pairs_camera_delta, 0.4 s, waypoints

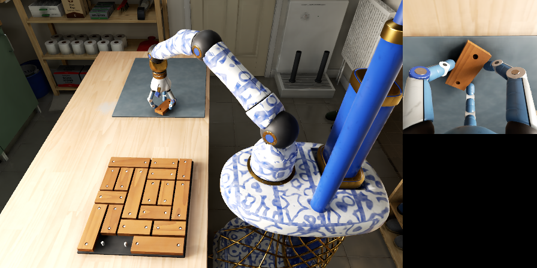R -173 -138 1317, 1 73 68, -85 -35 40, 59, tips 0 -40 146, 31 19 146, -31 19 146. Base. Camera 822, -1 -73 -68

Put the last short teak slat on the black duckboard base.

position x=-5 y=-6 z=-46 rotation rx=+0.1 ry=+2.9 rz=+2.1 grip=-16 thumb thumb_x=+0 thumb_y=+7 thumb_z=-1 index index_x=-3 index_y=-5 index_z=+0 middle middle_x=+3 middle_y=-4 middle_z=+0 | base forward=+0 left=+0 turn_left=+0.0
